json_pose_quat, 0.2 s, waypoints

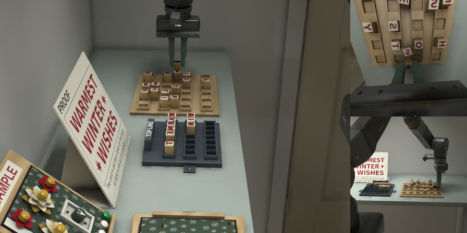R 546 -377 53, 0 0 -100, 100 4 0, 17. Base. Camera 501 1077 597, 3 -90 -44, -100 -4 1
{"arm": {"position": [0.546, -0.377, 0.053], "rotation": [0.001, 0.692, 0.722, 0.002], "gripper": 0.017}, "base": [0.000, 0.000, 0.000]}

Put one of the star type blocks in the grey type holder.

{"arm": {"position": [0.545, -0.372, 0.074], "rotation": [0.000, 0.692, 0.722, 0.002], "gripper": 0.010}}
